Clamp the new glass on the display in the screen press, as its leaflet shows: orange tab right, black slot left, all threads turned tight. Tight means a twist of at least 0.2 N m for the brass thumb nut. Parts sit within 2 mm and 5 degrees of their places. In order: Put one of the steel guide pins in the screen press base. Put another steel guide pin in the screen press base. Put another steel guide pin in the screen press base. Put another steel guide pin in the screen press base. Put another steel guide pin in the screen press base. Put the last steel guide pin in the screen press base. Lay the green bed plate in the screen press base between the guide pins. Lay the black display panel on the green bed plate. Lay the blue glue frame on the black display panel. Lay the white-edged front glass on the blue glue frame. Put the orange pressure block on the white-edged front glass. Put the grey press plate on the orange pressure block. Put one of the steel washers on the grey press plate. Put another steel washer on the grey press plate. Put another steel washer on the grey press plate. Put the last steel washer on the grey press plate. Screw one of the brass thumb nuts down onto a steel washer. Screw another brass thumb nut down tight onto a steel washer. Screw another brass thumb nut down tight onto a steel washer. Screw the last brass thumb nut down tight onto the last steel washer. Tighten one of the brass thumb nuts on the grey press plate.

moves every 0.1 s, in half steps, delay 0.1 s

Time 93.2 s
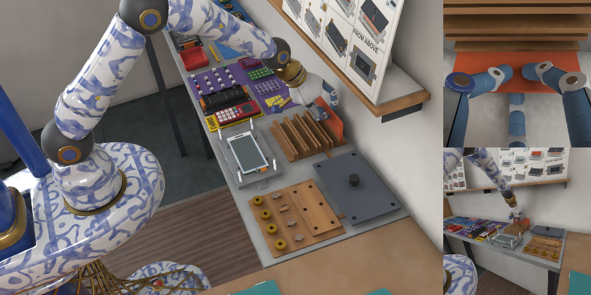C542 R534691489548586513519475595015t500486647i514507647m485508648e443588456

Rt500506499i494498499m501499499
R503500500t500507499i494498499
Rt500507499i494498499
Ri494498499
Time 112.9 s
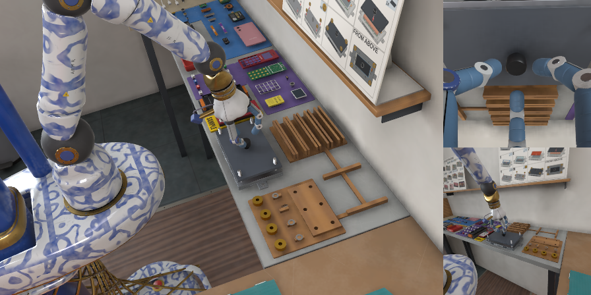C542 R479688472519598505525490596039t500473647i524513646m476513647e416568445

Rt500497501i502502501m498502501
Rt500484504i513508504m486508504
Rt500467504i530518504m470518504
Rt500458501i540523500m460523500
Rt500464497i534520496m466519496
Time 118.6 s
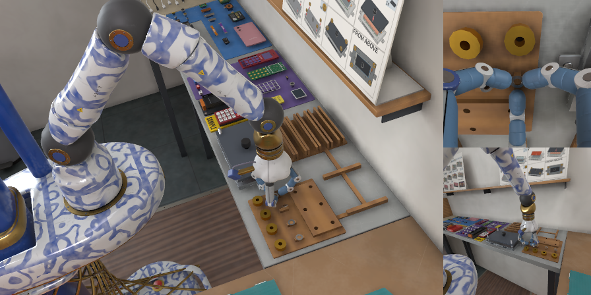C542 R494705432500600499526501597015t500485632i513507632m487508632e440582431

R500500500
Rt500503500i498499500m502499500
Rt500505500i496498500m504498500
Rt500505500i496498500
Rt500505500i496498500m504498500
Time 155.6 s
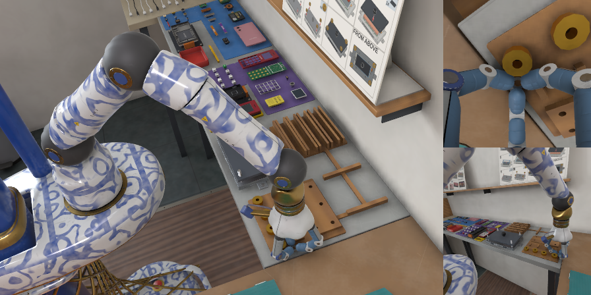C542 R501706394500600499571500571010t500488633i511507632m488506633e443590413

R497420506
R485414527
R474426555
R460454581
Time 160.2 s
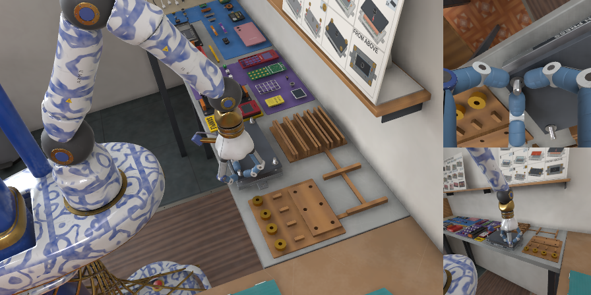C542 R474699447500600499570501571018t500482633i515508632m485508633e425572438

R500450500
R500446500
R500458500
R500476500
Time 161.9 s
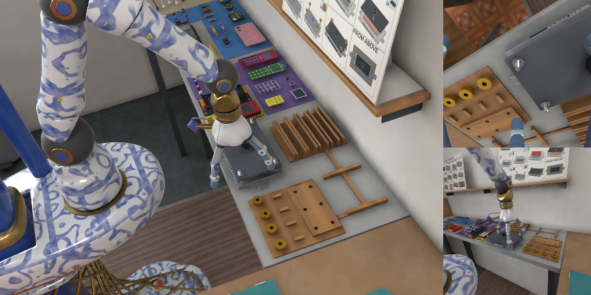C542 R474688447500600499570501571142t500418647i571541646m429541647e417568438

R505498488500462500500t500514500i490494500m510495500
R511498480500436500500t500512500i490494500m510494500
R515498475500414500500t500507500i490495500m509495500
R515498473500404500500t500505500i490494500m509495500
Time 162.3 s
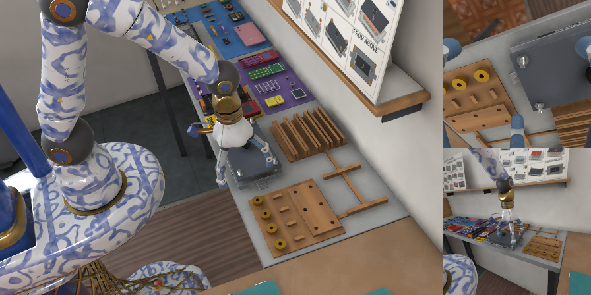C542 R475688444500600499550501587125t500431647i562535647m439536647e417568436

R513500471500400500500t500504500i490494500m509495500
R514500470500400500500t500505500i490494500m509495500
R517498470500398500500t500506500i490494500m509495500
R516500471500400500500t500508500i490494500m509494500
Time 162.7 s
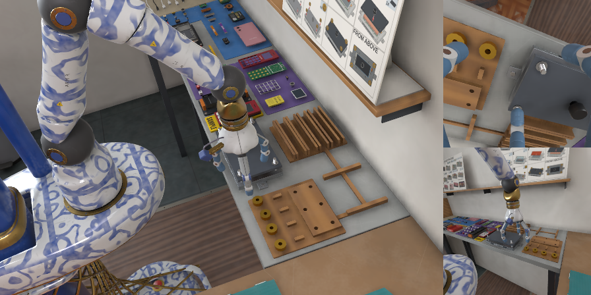C542 R478687438501600499479501598103t500437647i550529647m449530647e419569431

R515506473499400499500t500508500i490494500m509494500
R514516470497400500500t500508500i490494500m510494500
R513530471499404501500t500508500i489494500m510494500
R512538478500426500500t500508500i489494500m511494500
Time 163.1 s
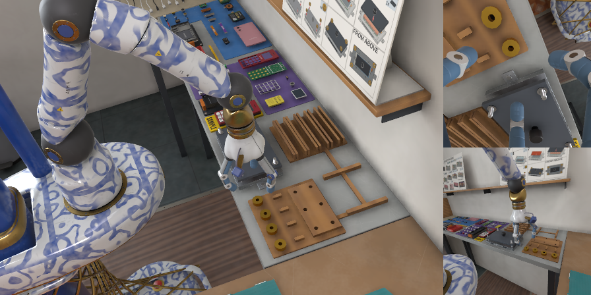C542 R482689432502600499419502558079t500447647i538522647m460523647e422571424

R507538490499460499500t500510500i489494500m511494500
R500526497499486499500t500512500i490494500m512494500
R500512500t500512500i495497500m506497500
Rt500513500i496498500m506497500
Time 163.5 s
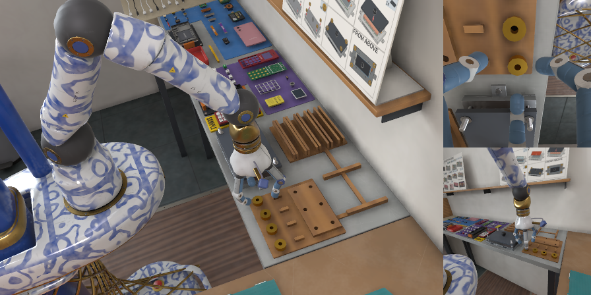C542 R483696429502600499403502526051t500459647i525514647m473516647e427575420

Rt500510499m502499499
R500500500500500500500t500503499i494496498m507495498
Rt500503500i499500500m501499500
Rt500502500i498499499m502499499
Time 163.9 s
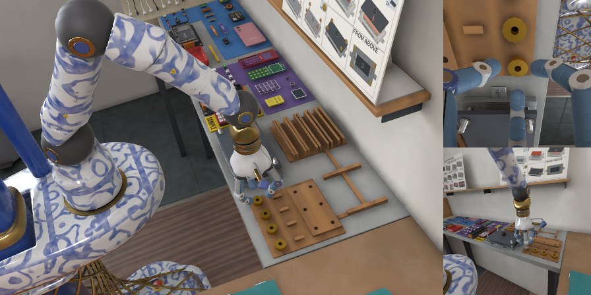C542 R483697429502600499403502526035t500472646i521512647m479513646e427575420

Rt500506499i495497498m505497498
Rt500503500i502501500m499501500
hold
hold
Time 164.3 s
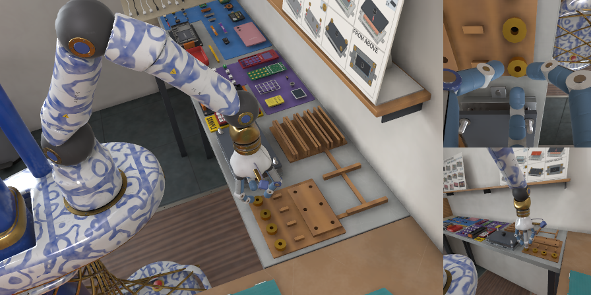C542 R483697429502600499403502526027t500476646i517510645m482510645e427575420

R500510500
R500520500
R500524500503500500500
R500522500
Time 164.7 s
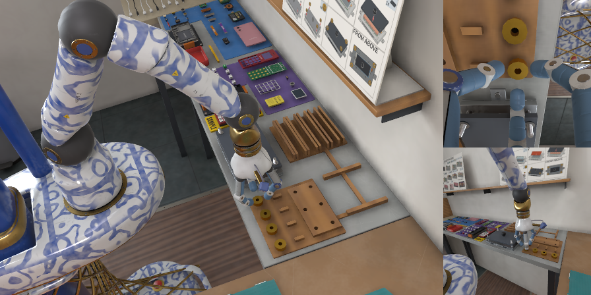C542 R484699429502600499403502526032t500476646i521512646m479512646e428576419

R500518500
R499516501
hold
R500502500
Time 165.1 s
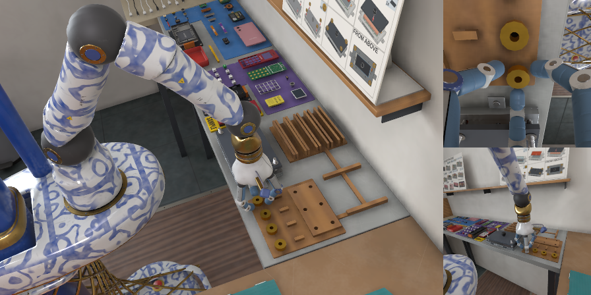C542 R484703429502600500403502526033t500476646i521512646m479512646e431578418

hold
Rt500505500i497498500m503498500
hold
Rt500505500i496498500m504498500
Rt500505500i496498500m504498500
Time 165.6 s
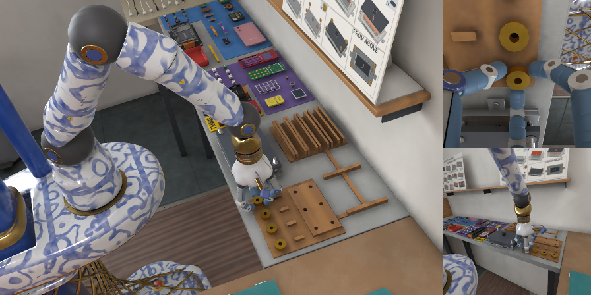C542 R484704429502600500403502526027t500480647i520511646m481511646e431578418

Rt500505500i496498500m504498500
Rt500501500i500499500m500499500
Rt500504497i494497497m505496497
Rt500509495i489493494m511493494
Rt500512494i485491492m515492492
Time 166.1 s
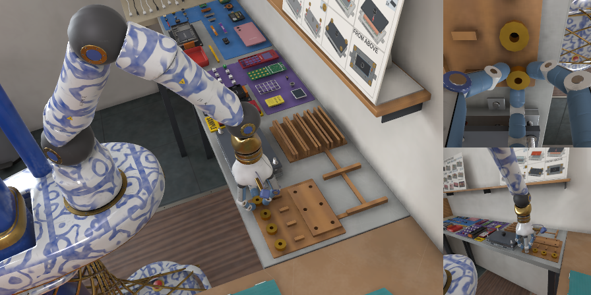C542 R484703429502600500403502526022t500482647i517510647m483510647e431578418

hold
R500484500
R500456500m513492493
R503432506500496500500
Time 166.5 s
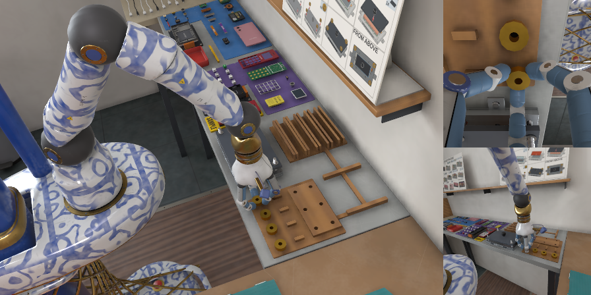C542 R484702429502600500403502526019t500484646i516509646m485509646e431578418

R509420514500486500500
R515432525500476500500
R518458533499468501500
R523480537499464501500
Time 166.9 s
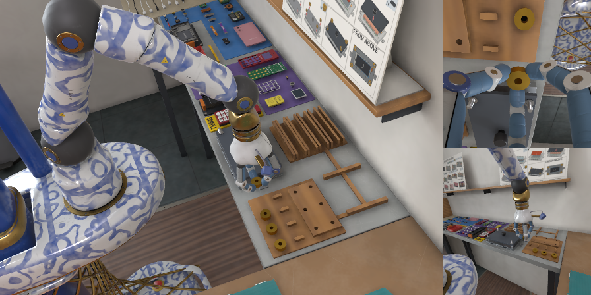C542 R485688432503600500401503516019t500483646i516509646m485509646e422572421

R524494539501464501500
R521500539501464501500
R521500539500464500500e525516488
R521500539500464500500e526520481
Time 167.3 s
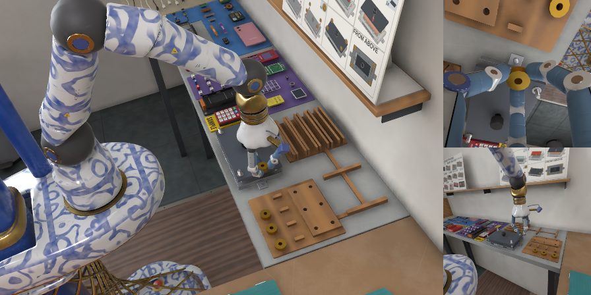C542 R490685440502600500401502490019t500483646i516509646m485509646e426574421

R523500537500464500500e528524479
R523502537500464500500e529526481
R521506539501464499500e530528479
R517514532501472499500e530530479
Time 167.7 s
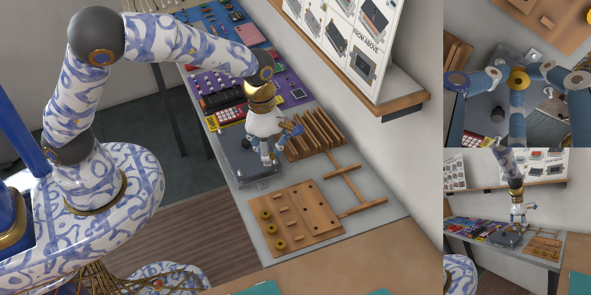C542 R494685449501600499407501464019t500483646i516509646m485509646e432579417

R511524518500482500500e529530478
R505522510500492500500e519524482
R500512503
hold
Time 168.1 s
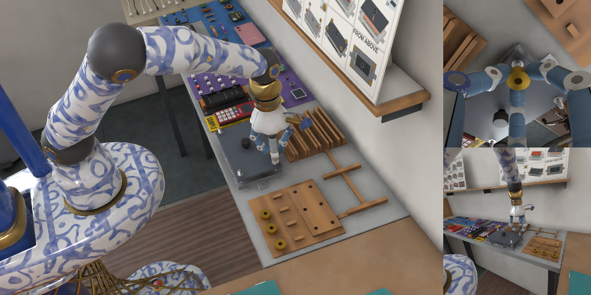C542 R497689453502600500413501450019t500483646i516509646m485509646e438585413

hold
R500500500
R500502500
R499504501
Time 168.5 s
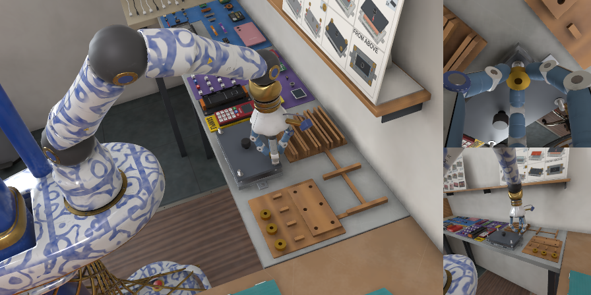C542 R497690453502600500413502450019t500483646i516509646m485509646e438586413

R500508503501498501500e508512486
R501510501e511516480
R501510499e507512487
R500510500e504506496
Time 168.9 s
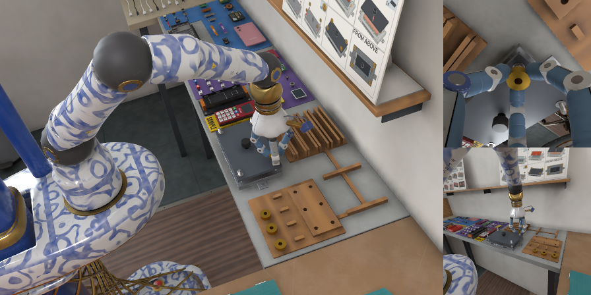C542 R497691453501600501414501450019t500484646i516509646m485509646e440588411

R500510500e504504498
R500510500e504504498
R500510500
R500506500m513493493
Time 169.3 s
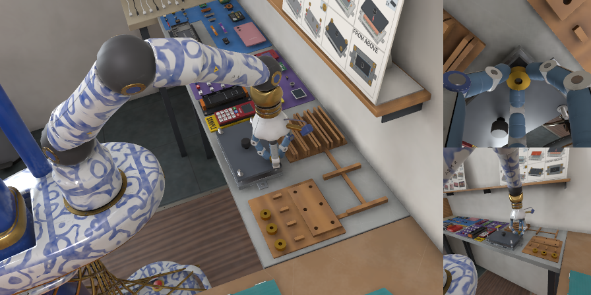C542 R497694454501600501414501450019t500484646i516510646m485509646e441589410

R500500500
hold
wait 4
R500500500500550500500
R501500499500598500500
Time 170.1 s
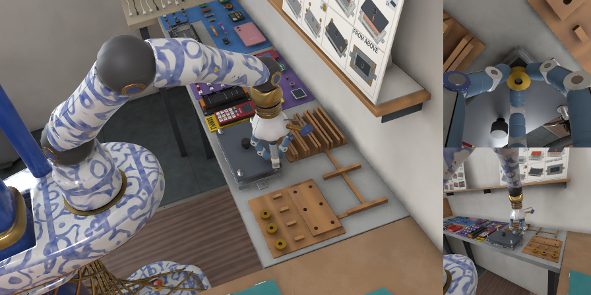C542 R497694454501600501414501450019t500484646i516510646m485509646e441589410

R500500497499618499500
R500500497499620499500
R499500499499618499500
R499500499500618500500
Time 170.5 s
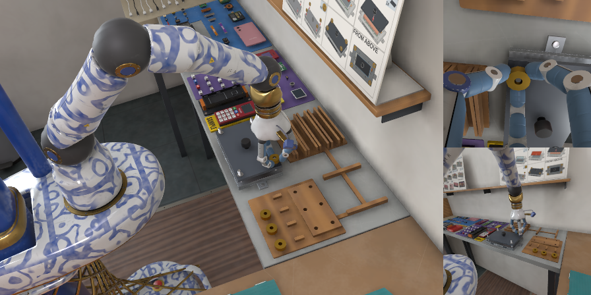C542 R497694453502600500403502526019t500484646i517509646m485509646e439584418

R499500499500620500500
R499500499500620500500
R499500499500618500500
R500500500500618500500
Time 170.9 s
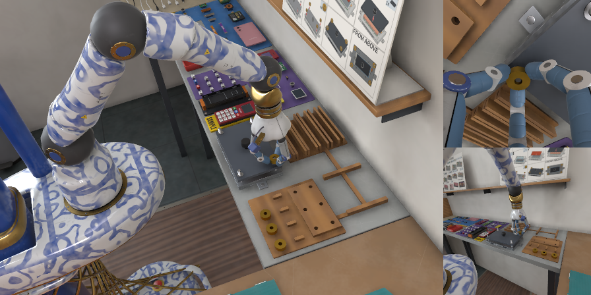C542 R497694453501600499458501591019t500484646i517509646m485509646e438581426

R500500500500620500500
R500500500500618500500t500510495i485493492
R499500501500618500500
R499500501500618500500
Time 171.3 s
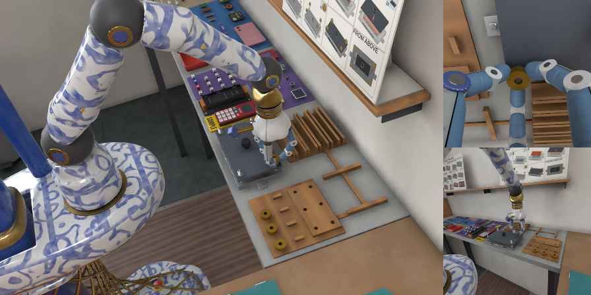C542 R497694453500600500543500590019t500484646i517509646m485509645e437580433

R500500500499618501500
R501500501499618501500e499500524
R501500501500620500500
R501500501500620500500
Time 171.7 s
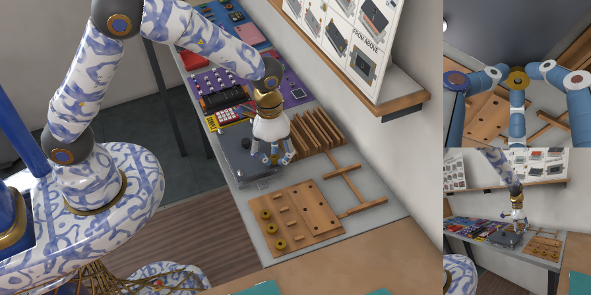C542 R496694453499600500597501525019t500483646i516509646m485509645e436579439

R501500501499618499500
R501500501499618499500
R503498500499620499500
R503498500500620500500
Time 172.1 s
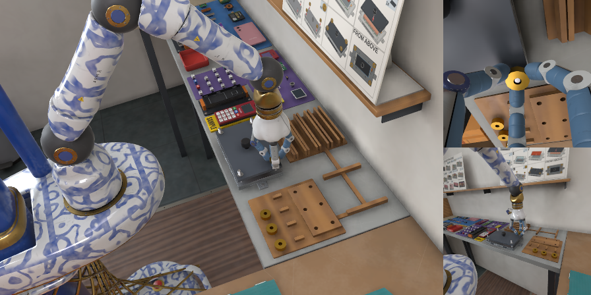C542 R496694453499600501581501442019t500483646i516509645m485509646e435579445

R503500500499620499500
R503500500499620499500
R503498500499620499500
R504498498499620499500
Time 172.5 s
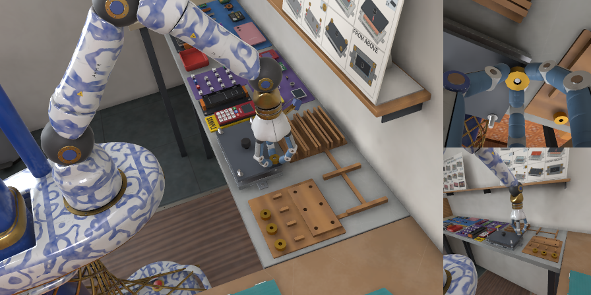C542 R496694454500600501507501400019t500483646i516509645m484509646e434579452

R504498498499618499500
R503498497499610499500t500508497i490495495m510495495
R503498497499568499500t500503499i496498498m504498498e498502514
R503498497500516500500t500499500i501500500m500499500
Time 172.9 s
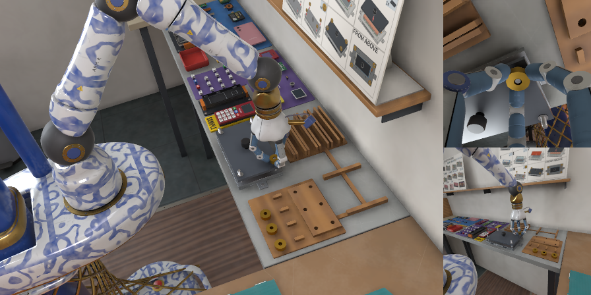C542 R496694454501600501429502429020t500483646i516509645m484509646e433580459

R503500497499454501500t500498500i501500500m499500500
R501500499499406501500t500498500i502500500m499500500
R499500499501382501500t500497500i502501500m500501499
R499500499501380501500i502501500m500502499
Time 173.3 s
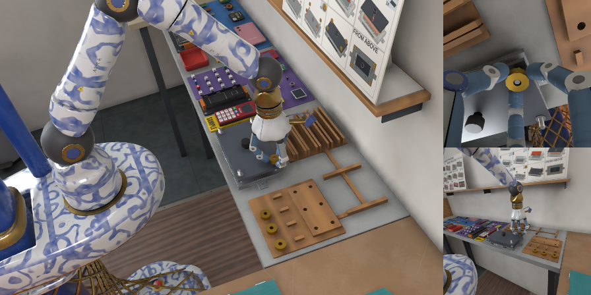C542 R497694454500600501457501410024t500481646i517510646m481509646e434580455

R500500500501380501500i501500500
R500500500501380501500
R499500499503380500500t500498500i501500500
R500500500503380500500i501501501m499500501
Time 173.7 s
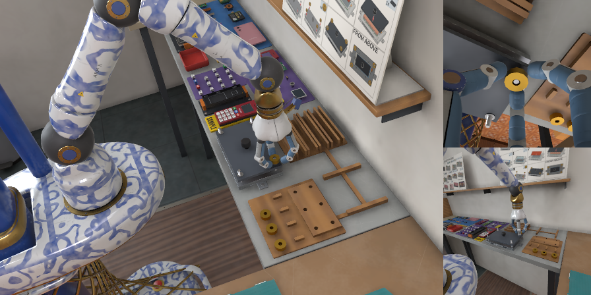C542 R497694453499600501532501405027t500479646i519511646m481511646e435579450

R500500500501382501500
R500500500500382500500i501501501m499501501
R500500500501380499500t500499500
R500500500501380501500
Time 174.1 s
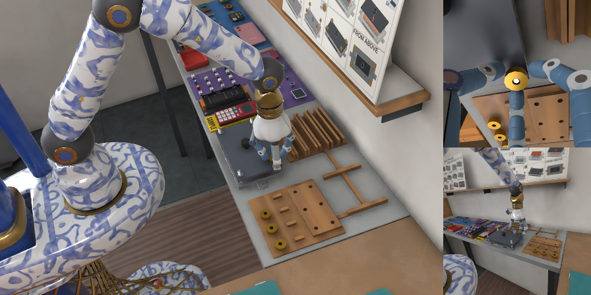C542 R497694453499600500593501464030t500477646i520512647m480511647e436579444

R500500500501382501500
R500500500500382500500
R499498499500382500500
R500500500500382500500i501500500
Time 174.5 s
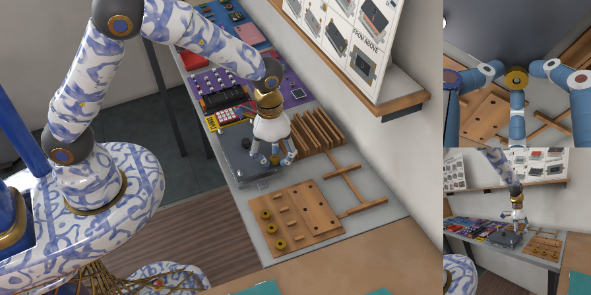C542 R497694453500600500587500549031t500476646i520512647m480512647e436579438

R500500500500382500500e506506462
R499500501500382500500
R499500499500382500500
R500500500501382501500
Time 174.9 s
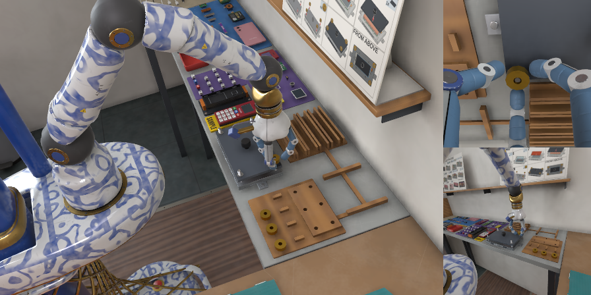C542 R497694453501600499519501598032t500476646i521512647m480512647e437580430

R500500500501382501500
R500500500500380500500
R499500501500382500500
R500498500500382500500
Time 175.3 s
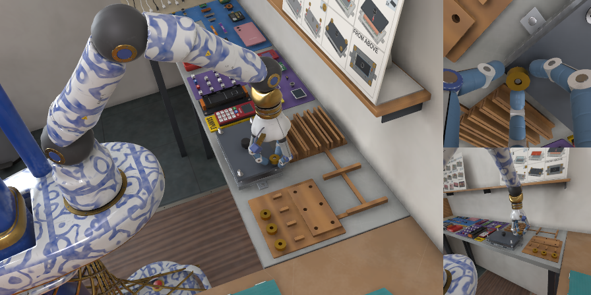C542 R497694453501600500436501577032t500476646i521512647m480512647e438582423

R500500500500382500500
R500500500500382500500t500502500i497499500m502498500
R500500500501382501500t500508500i495498500m504497500
R500500500501390501500t500504500i495497500m504497500
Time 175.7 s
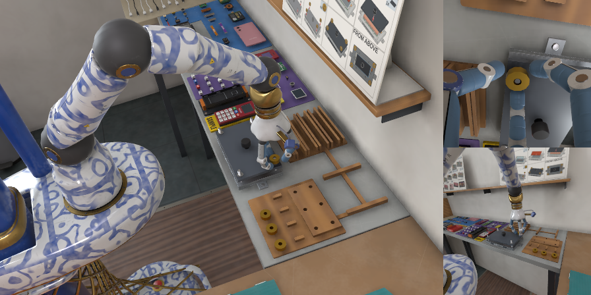C542 R497694453502600500400502501031t500476646i521512647m480512647e440586416

R500500500500430500500t500504500i495497500m505497500
R500500500500474500500t500501500i497498500m503499500
Rt500505498i494496497m506497497
Rt500509496i488493493m512495494
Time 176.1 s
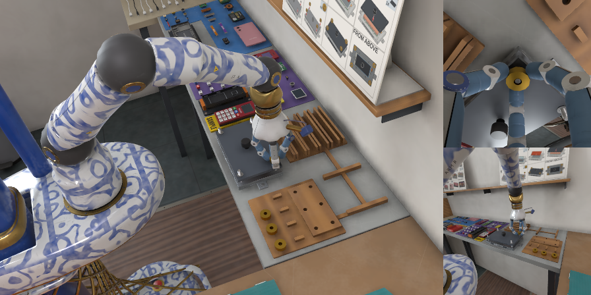C542 R497694453501600500413501450022t500481647i517510648m483509647e441589411

R500500500500508500500t500512494i485490490m516492491
R500500500500548500500t500511495
R500498500499592499500i486491492
R500498500499616499500m514493492
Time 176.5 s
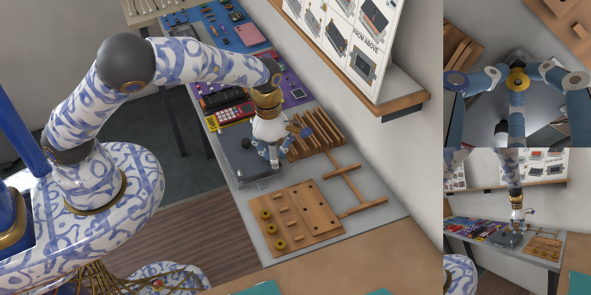C542 R497694453501600501407501462019t500483646i516509646m484508646e441588412

R500498500501620499500i485492492
R499498499501620499500m513493493
R499498499500620500500
R500498500499620501500e497490533
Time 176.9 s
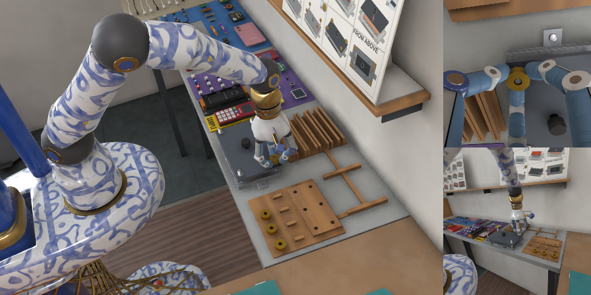C542 R497694453502600500411502546019t500483646i516509646m485508646e439583420

R500498500499620501500
R500498500500618500500
R500498500500620500500
R500498500500618500500
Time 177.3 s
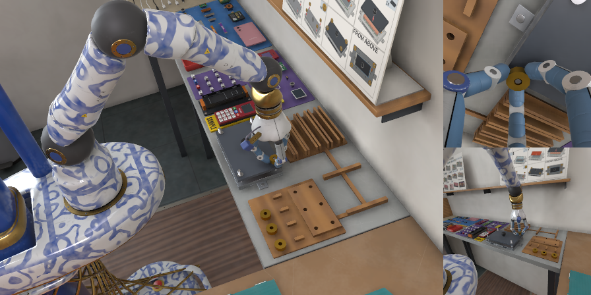C542 R497694453501600499479501598019t500483646i516509646m485508646e438581427

R500498500500620500500
R500498500500620500500
R500498500499620501500
R501498501499618501500
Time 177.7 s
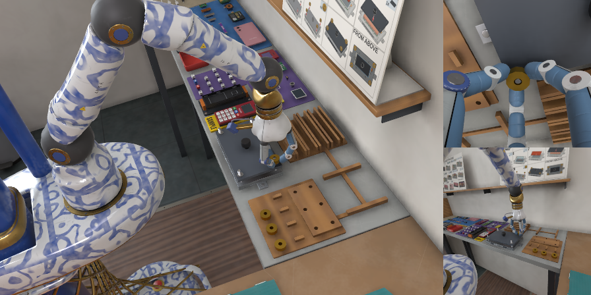C542 R496694453500600500561500579019t500483646i516509646m485508646e437580434

R501498501499618499500
R501498501499620499500
R501498501500620500500
R503498500500618500500
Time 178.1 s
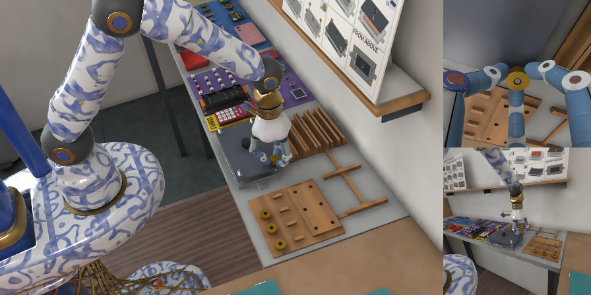C542 R496694453499600500600501503019t500482646i516508646m485508646e436579441

R503498500499620499500
R503498500497620500500
R503498500497620500500e497500524
R503498500499620499500
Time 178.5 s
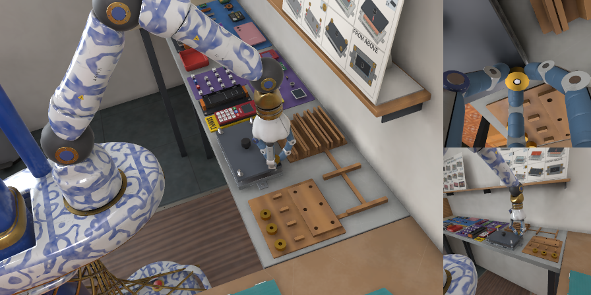C542 R496695453499600501567501426019t500482646i516508646m484507646e435579448

R501498499499618499500
R501498499499618499500
R501498499499620499500
R501498499499620499500i487492493m515495493
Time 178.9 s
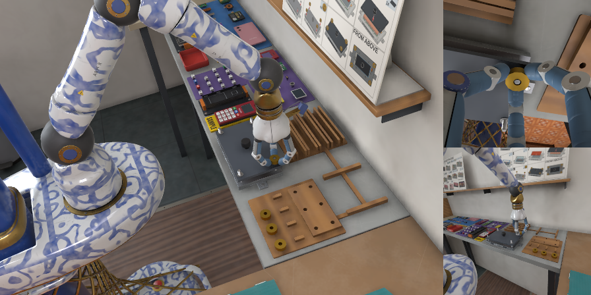C542 R496695454500600501485501401019t500482646i515509646m484508646e434579453

R503498497499612499500t500509496i490494495m511496495
R503498497499568499500t500503499i496498498m504498498
R501498499497514500500t500499500i500500499m499499500
R500498497499454501500t500498500i501500500m499499500
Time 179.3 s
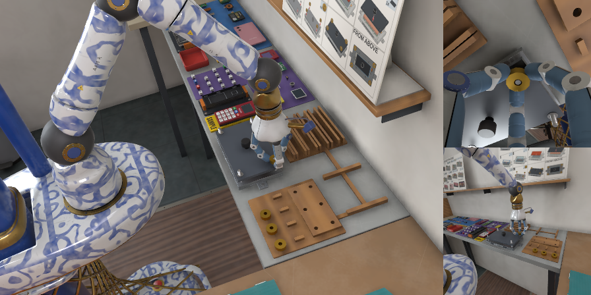C542 R497695454501600501423502436020t500483646i516509647m484509647e433580460

R500500497500406500500t500498500i502500500m499500500
R500500497501384501500t500497500i502501500m499501499
R499500499501380501500t500497500i503502500m499503499
R500500500501380501500
